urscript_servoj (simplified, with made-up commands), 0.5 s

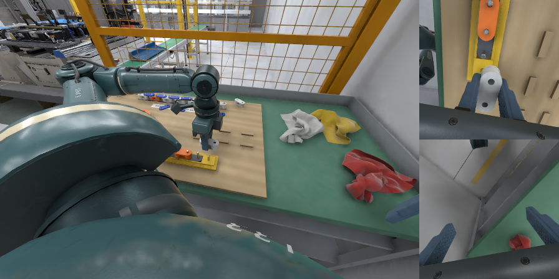R joints 99 40 -84 114 -79 98 -105, 394 -134 178, 0 0 -100, 0 100 0, 110. L joints 74 89 -72 135 91 -92 -11, 300 337 102, 0 0 -100, 84 54 0, 27. Torso joints 365. Base. Head 50 44. Camera 82 63 457, 46 55 -69, 77 -64 0
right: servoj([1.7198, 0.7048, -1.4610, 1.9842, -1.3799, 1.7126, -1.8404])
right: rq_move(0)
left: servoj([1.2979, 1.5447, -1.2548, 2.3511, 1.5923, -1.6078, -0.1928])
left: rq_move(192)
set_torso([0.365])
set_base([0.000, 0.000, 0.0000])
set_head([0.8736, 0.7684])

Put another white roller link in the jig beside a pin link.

right: servoj([1.7203, 0.7044, -1.4613, 1.9847, -1.3804, 1.7129, -1.8395])
left: servoj([1.2790, 1.6373, -1.2608, 2.4125, 1.5987, -1.5692, -0.1289])
left: rq_move(255)
